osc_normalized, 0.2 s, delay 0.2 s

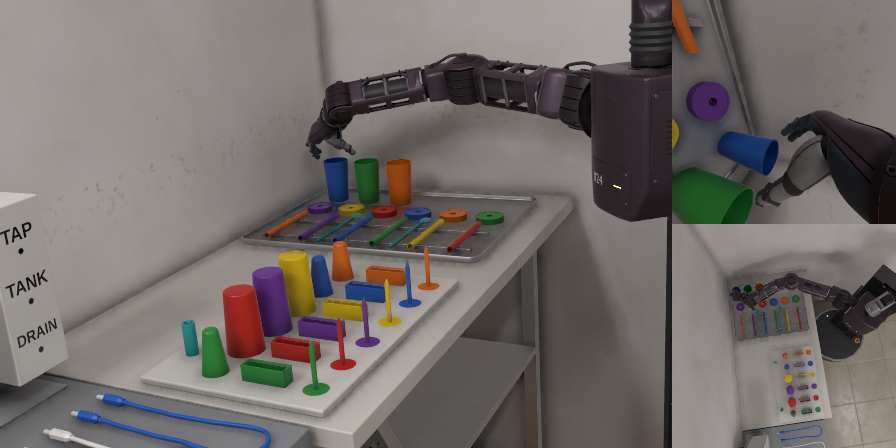R 425 -706 128, -47 -54 -70, 79 -61 -5, 74, tips 12 -4 104, 20 82 106, 5 83 106, -8 34 55, -18 33 50. Base. Camera 773 1233 555, -16 -94 -29, -98 20 -9

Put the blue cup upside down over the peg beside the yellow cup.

[-0.004, -0.033, -0.009, -0.024, 0.007, -0.006, -0.85, 0.000, 0.000, 0.000, 0.000, 0.000, 0.000, 0.000, 0.000, 0.000, 0.000, 0.000, 0.000, 0.000, 0.000, 0.000, 0.000, 0.000, 0.000]
